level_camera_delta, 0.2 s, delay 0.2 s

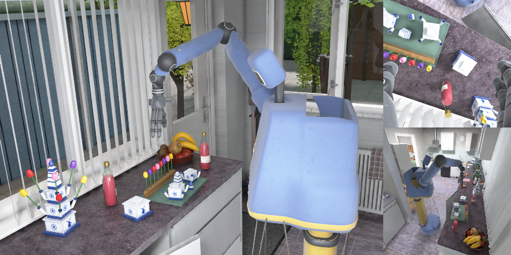R -185 583 1912, -1 100 -3, -16 -3 -99, 152, tips 0 -92 177, 15 90 178, -15 90 178. Base. Camera 1950, -1 29 96, 100 5 0

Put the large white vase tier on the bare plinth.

R508509514504509498500t500500500i500500500m500500500
